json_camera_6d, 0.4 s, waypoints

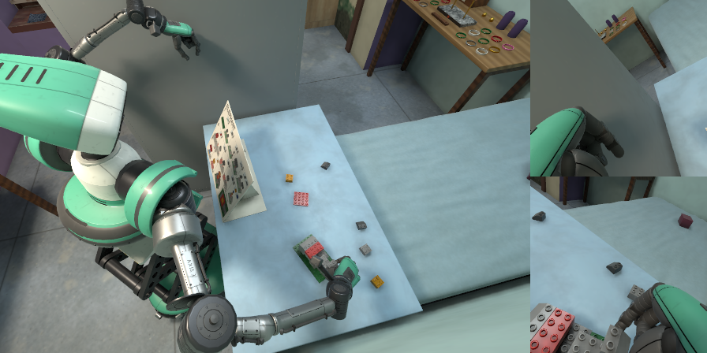R 228 300 831, -16 27 95, 82 -50 28, 14, tips 14 26 124, 15 67 125, 7 45 63, -10 43 56, -22 41 51. L -280 -466 944, 12 46 88, -87 48 -14, 14, tips 15 -27 124, 15 -67 125, 7 -43 74, -10 -40 66, -21 -39 60. Base. Camera 1697, -3 -53 -85
{"right": {"position": [0.228, 0.300, 0.831], "rotation": [-0.549, -0.823, 0.147, 0.821, -0.499, 0.278], "gripper": 0.014, "thumb": [0.014, 0.026, 0.124], "index": [0.015, 0.067, 0.125], "middle": [0.007, 0.045, 0.063], "ring": [-0.010, 0.043, 0.056], "little": [-0.022, 0.041, 0.051]}, "left": {"position": [-0.280, -0.466, 0.944], "rotation": [0.485, 0.745, -0.459, -0.867, 0.479, -0.138], "gripper": 0.014, "thumb": [0.015, -0.027, 0.124], "index": [0.015, -0.067, 0.125], "middle": [0.007, -0.043, 0.074], "ring": [-0.010, -0.040, 0.066], "little": [-0.021, -0.039, 0.060]}, "base": [0.000, 0.000, 0.000]}

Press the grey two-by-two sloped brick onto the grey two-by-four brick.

{"right": {"position": [0.227, 0.303, 0.838], "rotation": [-0.543, -0.828, 0.141, 0.825, -0.495, 0.272], "gripper": 0.000, "thumb": [0.016, 0.048, 0.117], "index": [0.018, 0.046, 0.118], "middle": [0.007, 0.045, 0.063], "ring": [-0.010, 0.042, 0.056], "little": [-0.021, 0.041, 0.052]}, "left": {"position": [-0.280, -0.466, 0.944], "rotation": [0.485, 0.745, -0.459, -0.867, 0.479, -0.138], "gripper": 0.014, "thumb": [0.015, -0.026, 0.124], "index": [0.015, -0.067, 0.125], "middle": [0.006, -0.044, 0.074], "ring": [-0.010, -0.041, 0.065], "little": [-0.021, -0.039, 0.059]}, "base": [0.000, 0.000, 0.000]}
